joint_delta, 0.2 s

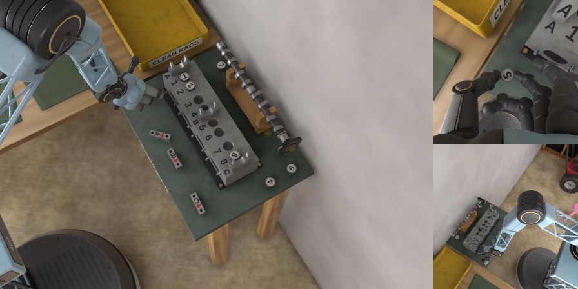R joints -15 55 12 118 16 -17 66, 638 294 867, 35 23 -91, 48 -88 -4, 24, tips 0 -21 175, 30 60 178, 0 26 180, -30 -25 119. Torso joints 671. Base. Camera 457 -496 2252, 20 34 -92, 85 -53 -1

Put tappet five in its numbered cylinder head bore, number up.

R546470524539401455542485t500511496i500501500m500484495r500500500 B500500500
